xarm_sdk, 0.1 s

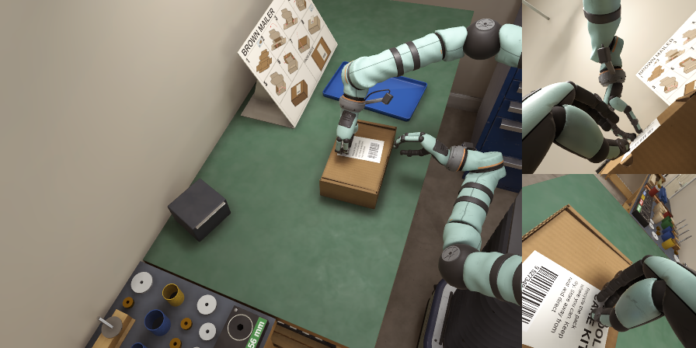R 595 -96 88, -1 -5 -100, 13 99 -5, 9, tips 13 28 105, 18 49 105, 4 50 105. L 459 -126 105, 85 4 -53, -53 -2 -85, 21, tips 12 -22 105, 18 -56 105, 3 -56 105. Base. Camera 394 608 996, 34 -48 -81, -90 -42 -13
right.set_servo_cartesian([594.7, -95.9, 87.7, -177.0, 0.1, 172.4])
right.set_gripper_position(92)
right.move_thumb(13.0, 28.1, 104.7)
right.move_index(17.7, 49.1, 105.4)
right.move_middle(3.6, 49.8, 105.2)
left.set_servo_cartesian([458.6, -125.9, 105.2, -121.9, 0.2, -87.7])
left.set_gripper_position(224)
left.move_thumb(12.2, -22.1, 104.6)
left.move_index(17.9, -56.0, 105.2)
left.move_middle(3.2, -56.0, 105.1)
base.move(0.0, 0.0, 0.0)

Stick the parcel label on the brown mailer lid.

right.set_servo_cartesian([592.3, -98.7, 80.9, -176.6, -0.3, 172.5])
right.set_gripper_position(176)
right.move_thumb(12.8, 27.8, 105.0)
right.move_index(18.7, 60.0, 107.4)
right.move_middle(3.4, 55.3, 107.7)
left.set_servo_cartesian([458.0, -112.5, 80.3, -123.1, 0.1, -87.7])
left.move_thumb(12.4, -22.3, 104.6)
left.move_index(17.8, -56.3, 104.9)
left.move_middle(3.2, -55.9, 105.2)
